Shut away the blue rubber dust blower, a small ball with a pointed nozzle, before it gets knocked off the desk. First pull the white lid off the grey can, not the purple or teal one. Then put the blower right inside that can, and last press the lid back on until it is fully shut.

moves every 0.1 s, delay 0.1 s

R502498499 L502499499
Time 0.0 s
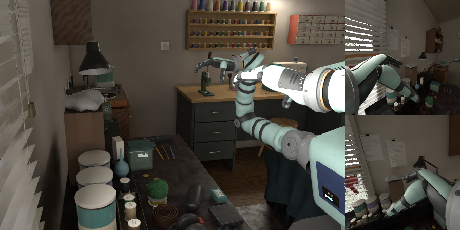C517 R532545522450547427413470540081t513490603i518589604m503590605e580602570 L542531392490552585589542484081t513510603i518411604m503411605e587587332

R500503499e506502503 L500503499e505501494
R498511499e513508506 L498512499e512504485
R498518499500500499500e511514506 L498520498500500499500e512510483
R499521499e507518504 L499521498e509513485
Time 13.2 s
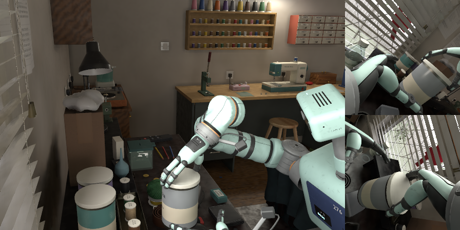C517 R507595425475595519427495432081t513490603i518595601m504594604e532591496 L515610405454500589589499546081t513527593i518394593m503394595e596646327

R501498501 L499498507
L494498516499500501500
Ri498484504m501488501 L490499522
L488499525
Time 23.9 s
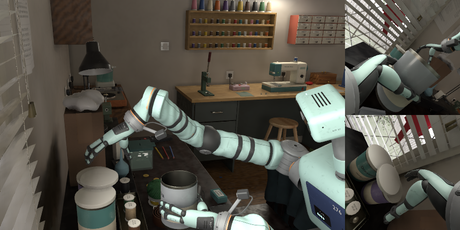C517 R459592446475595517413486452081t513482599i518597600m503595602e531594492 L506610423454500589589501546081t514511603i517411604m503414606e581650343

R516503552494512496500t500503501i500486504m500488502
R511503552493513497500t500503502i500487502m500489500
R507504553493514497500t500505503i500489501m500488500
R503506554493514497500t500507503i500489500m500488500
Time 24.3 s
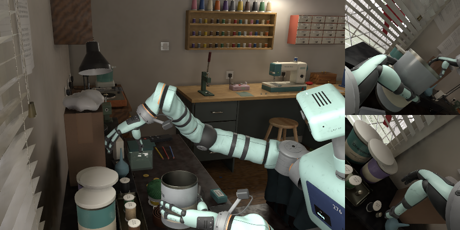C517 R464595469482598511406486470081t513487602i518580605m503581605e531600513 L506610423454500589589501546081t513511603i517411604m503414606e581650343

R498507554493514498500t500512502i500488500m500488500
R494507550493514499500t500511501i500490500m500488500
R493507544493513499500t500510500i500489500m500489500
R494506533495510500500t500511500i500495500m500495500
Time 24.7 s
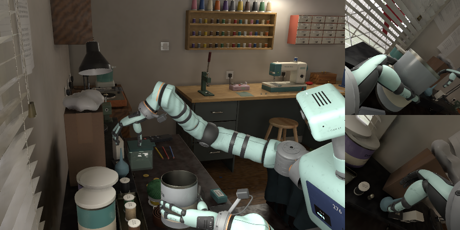C517 R462598492486599503401486492056t513499605i518568606m503566605e536603528 L506610423454500589589501546081t513511603i517411604m503414606e581650343

R495503523497507500500t500512500i500495500m500496500
R498500512t500512500i500496500m500498500
R501499503500501500500t500511500
Rt500502500i500496499m500498500
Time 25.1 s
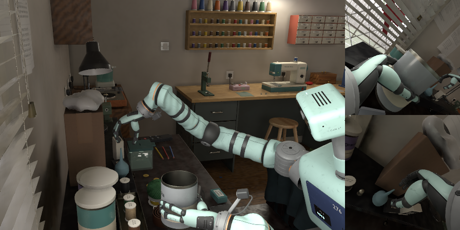C517 R460600500486599500401486501037t513512605i518561606m503561605e538605533 L506610423454500589589501546081t512511603i517411604m503414606e581650343

Rt500507499i500493498m500496499
Rt500503500i500501500m500499500
Rt500506499i500498500m500499500
Rt501512498i500495499m500498499
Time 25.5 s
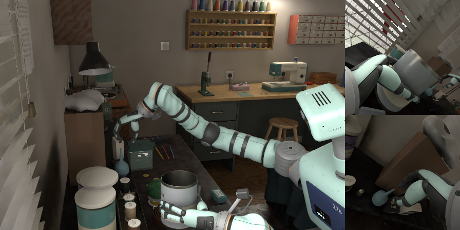C517 R460600500486599500401486501028t513518604i518557605m503558605e538605533 L506610423454500589589501546081t512511603i517411604m503414606e581650343

Rt500501500i500502500m500502500
R501497498
R500497497
R501497497
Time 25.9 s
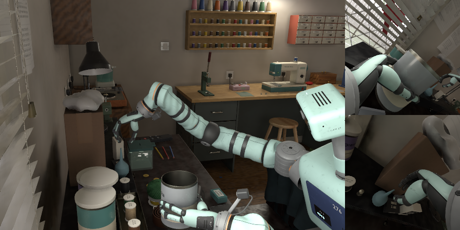C517 R460600500486599500401486501026t513521604i518559605m503560605e538605533 L506610423454500589589501546081t512511603i517411604m503414606e581650343

hold
Rt500499500 Lt500471503i499525504
hold
R501500500
R495506498
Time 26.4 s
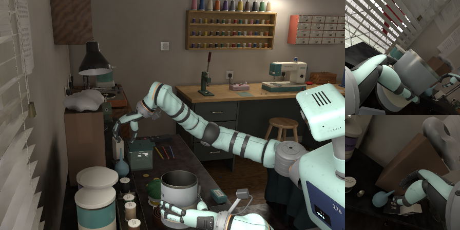C517 R460600500486599500401486501029t513519604i518560605m503560605e538604533 L506610423454500589589501546081t512512602i517412604m503414606e581650343

R490512496
R492518497
R498520498
R502519500
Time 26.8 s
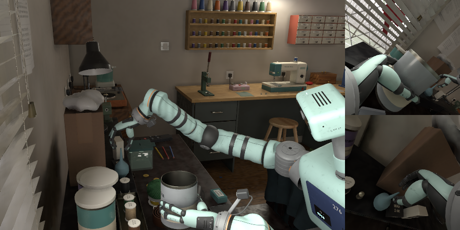C517 R456607499486599500401486501029t513519604i518560605m503560605e537607531 L506610423454500589589501546081t512512602i517412604m503414606e581650343

R502515500
R502507500
R502501499
hold
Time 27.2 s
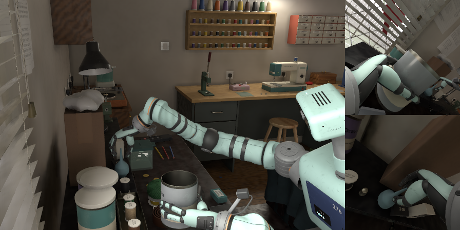C517 R456613499486599500401486501029t513519604i518560605m503560605e538611534 L506610423454500589589501546081t512512602i517412604m503414606e581650343

hold
Rt500502500i500498500m500498500
Rt500504500i500496500m500496500 Lt501472503m501519501
hold
Rt500504500i500496500m500496500
Rt500503500i500496500m500496500
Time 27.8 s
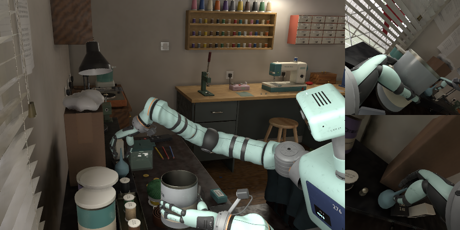C517 R456613499486599500401486501022t513522604i518556605m503557605e538611534 L506610423454500589589501546081t513512603i517412604m503414606e581650343

Rt500503500i500496500m500496500
Rt500503500i500496500m500496500
Rt500503500i500496500m500496500
Rt500503500i500496500m500496500
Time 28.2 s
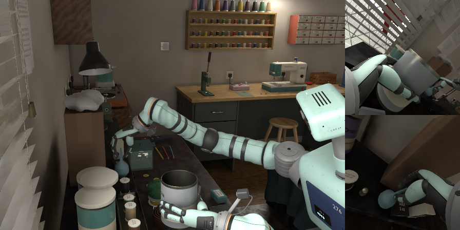C517 R456613499486599500401486501014t513526604i518552605m503552605e538611534 L506610423454500589589501546081t513512603i517412604m504414606e581650343

Rt500504500i500496500m500496500
Ri500496500m500496500
Rt500504500i500495500m500496500
Rt500504500i500495500m500496500
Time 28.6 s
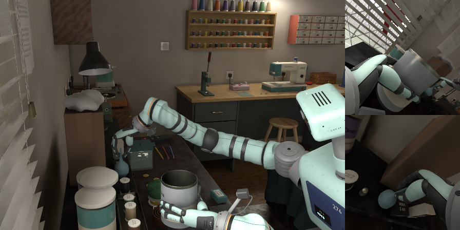C517 R456613499486599500401486501006t513529604i518547605m503548605e538611534 L506610423454500589589501546081t513512603i517412604m504414606e581650343

Ri500495500m500495500
Rt500501500i500499500m500500499
Rt500505498i499497498m500499499 Lt498472503m501519500
Rt501510496i499495497m500499498
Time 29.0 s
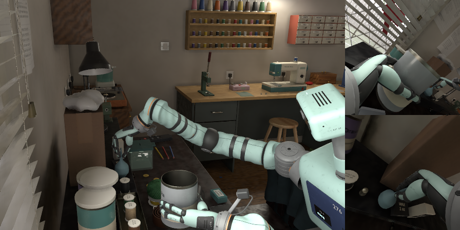C517 R456613499486599500401486501003t513530605i518544606m503545605e538611534 L506610423454500589589501546081t513512603i517412604m504414606e581650343

Rt501511496i499494497m500497499
hold
Ri500493498m501496499
hold
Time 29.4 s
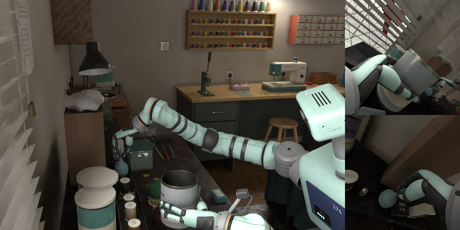C517 R456613499486599500401486501000t513532604i517544605m503546605e538611534 L506610423454500589589501546081t513512603i517412604m504414606e581650343

Rt500509497
hold
R502496500
R505486500i499496498m500495498
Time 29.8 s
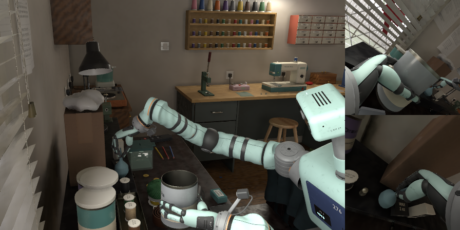C517 R456613499486599500401486501000t513532604i518542605m504546605e538611534 L506610423454500589589501546081t513512603i517412604m504414606e581650343

R508474500
R511464499
R514459496500499500500
R518461487499497500500
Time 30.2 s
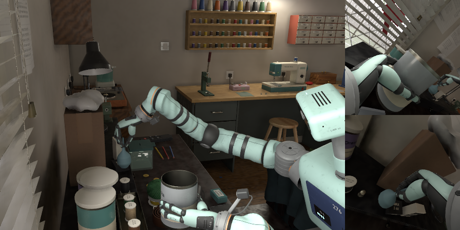C517 R459601499486599500401486501000t513532604i518542605m504545605e538606533 L506610423454500589589501546081t513512603i517412604m504414606e581650343

R522466476499496500500
R523471467500495500500
R524476461500493500500
R525478459499493500500
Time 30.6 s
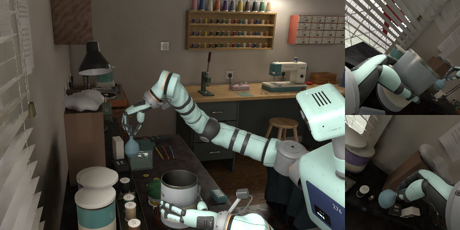C517 R468588487486599498401486494000t513533604i518542605m504545605e537598528 L506610423454500589589501546081t513512603i517412604m504414606e581650343

R525478460499493500500
R525478460499493500500
R525478460499493500500
R525479459498493500500
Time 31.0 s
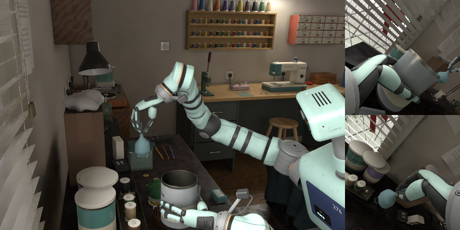C517 R479579469486599496402486484000t513533604i518542605m504545605e535592521 L506610423454500589589501546081t513512603i517412604m504414606e581650343

R525479459498493500500
R525479460499493500500t501509497m500495497e498487472
R526481460499493500500
R527486459499493500500
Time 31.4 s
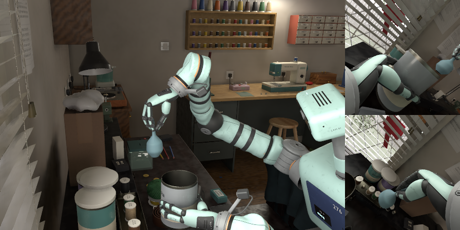C517 R489570451487599493405485474000t513533604i518542605m503545605e535584511 L506610423454500589589501546081t513512603i517412604m504414606e581650343

R528492459499494500500
R527497461499495500500
R525500465499495500500
R520501473499496500500e499502483
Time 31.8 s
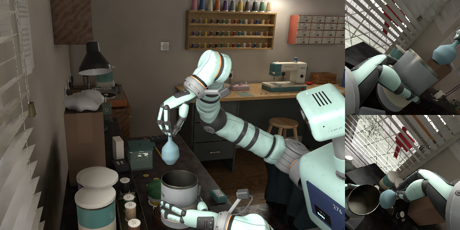C517 R501568433488599491407485466000t514533604i518542605m503544605e536578501 L506610423454500589589501546081t513512603i517412604m504414606e581650343

R515501482499498500500e498505486
R508500491499499500500t500507498i499497499e498504491
Rt500505498i499499499e499502497
Rm501496498
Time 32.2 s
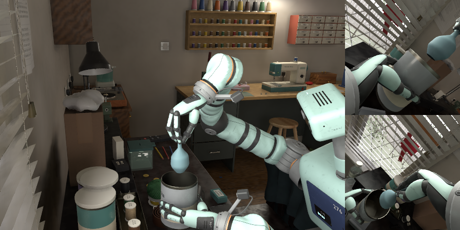C517 R506569426488599490408485463000t514533604i518542605m503544605e536578495 L506610423454500589589501546081t513512603i517412604m504414606e581650343

Rt500506498i500496498m500498499
Ri500496499
Lt500473503m500519500
hold
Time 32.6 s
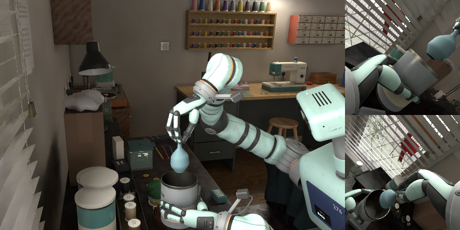C517 R505569426488599490408485463000t514533604i518542605m503545605e536578495 L506610423454500589589501546081t513512603i517412604m504414606e581650343

R502498501
R502498502
hold
R502499502
